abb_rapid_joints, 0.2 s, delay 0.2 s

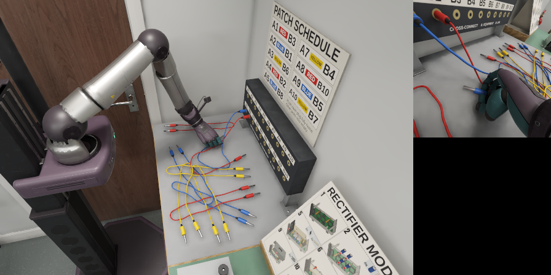R joints -27 66 9 92 92 -48 3, 565 184 -4, 36 15 -92, 38 -93 0, 0, tips 18 35 105, 20 58 107, 7 43 71, -10 40 63, -21 39 57. Torso joints 805. Base. Camera 346 -641 836, 15 71 -69, 98 -22 -1
MoveAbsJ [-27.0,66.0,9.2,92.5,92.4,-47.9,3.1], vmax, fine, tool0;
g_MoveTo 0.2;
Set_thumb [17.6,35.4,105.4];
Set_index [19.8,57.7,106.7];
Set_middle [6.6,43.5,70.7];
Set_ring [-9.9,40.2,63.1];
Set_little [-20.8,39.3,57.0];
Set_torso [804.8];
Set_base [0.0,0.0,0.0];

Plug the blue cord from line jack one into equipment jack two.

MoveAbsJ [-27.0,57.6,9.5,100.2,94.4,-48.1,2.4], vmax, fine, tool0;
g_MoveTo 0.0;
Set_thumb [19.4,48.5,98.1];
Set_index [21.0,44.4,99.3];
Set_middle [6.6,43.5,65.7];
Set_ring [-9.9,40.2,59.1];
Set_little [-20.7,39.4,53.7];
